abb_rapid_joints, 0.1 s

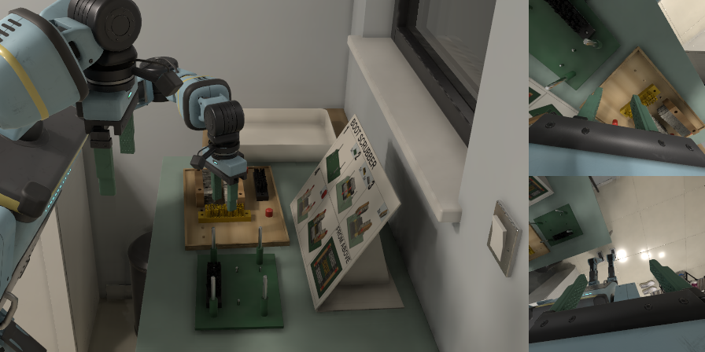R joints 15 142 56 91 -34 111 -135, 352 -251 496, 0 0 -100, 0 -100 0, 110. L joints 121 58 -89 117 93 -92 -81, 451 269 126, 0 0 -100, -64 77 0, 50. Torso joints 394. Base. Camera 580 -1086 960, -2 87 -49, 100 4 3
T_ROB_R: MoveAbsJ [15.0,142.0,55.7,91.4,-33.8,110.6,-134.7], vmax, fine, tool0;
T_ROB_R: g_MoveTo 110.0;
T_ROB_L: MoveAbsJ [121.3,57.8,-89.1,117.0,93.5,-92.5,-80.7], vmax, fine, tool0;
T_ROB_L: g_MoveTo 50.1;
Set_torso [394.2];
Set_base [0.0,0.0,0.0];

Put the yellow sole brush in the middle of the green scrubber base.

T_ROB_L: MoveAbsJ [119.6,61.8,-89.2,116.8,91.4,-91.7,-94.6], vmax, fine, tool0;
Set_base [0.1,0.1,0.0];
